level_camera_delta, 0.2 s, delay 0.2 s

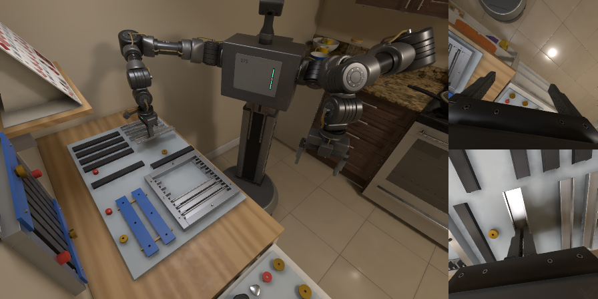R -334 689 872, 1 100 -1, -65 2 76, 4. L 319 502 503, 0 100 0, 91 0 -41, 110. Base. Camera 1621, 3 66 75, 100 -4 0

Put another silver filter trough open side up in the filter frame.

R564496411496500496505 L500500499 B500500500
